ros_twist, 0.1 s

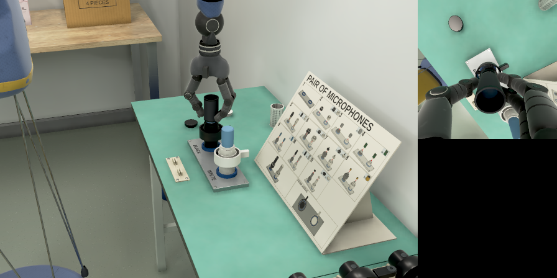R 635 -170 930, 0 -1 -100, 79 -61 1, 34, tips 0 -28 176, 15 29 178, -15 28 178. Base. Camera 138 -1417 1576, 32 82 -48, 93 -37 0

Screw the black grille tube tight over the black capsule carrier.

twist: {linear: {x: 0.004, y: 0.000, z: -0.025}, angular: {x: 0.00, y: 0.00, z: 0.00}}
gripper: {position: 0.019}
thumb: {thumb_x: 0.000, thumb_y: -0.018, thumb_z: 0.009}
index: {index_x: 0.000, index_y: 0.000, index_z: 0.000}
middle: {middle_x: 0.000, middle_y: 0.013, middle_z: 0.009}
cmd_vel: {linear: {x: 0.000, y: 0.000}, angular: {z: 0.00}}
